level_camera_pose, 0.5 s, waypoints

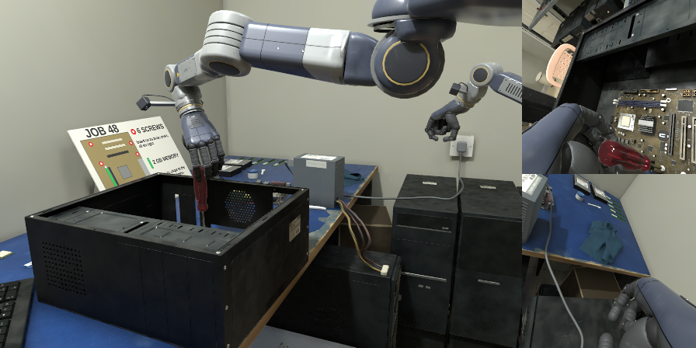R 563 219 1285, 0 100 0, -54 0 84, 8, tips 18 31 106, 18 63 108, 7 43 74, -10 40 66, -22 39 60. L -146 223 939, 11 98 14, -34 -10 94, 22, tips 16 -29 124, 24 -67 125, 4 -64 125, -13 -62 121, -28 -65 109. Base. Camera 411, 0 24 97, 100 2 0
R641555571500600500446500584008t500500500i500500500m500500500r500500500l500500500 L464556485511598514466490594022t500500500i500500500m500500500r500500500l500500500 B500500500

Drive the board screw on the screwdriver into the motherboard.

Ri499500500m499500500r500500499 L464557485511598514466490594007t507464483i496526490m501508496l500499500
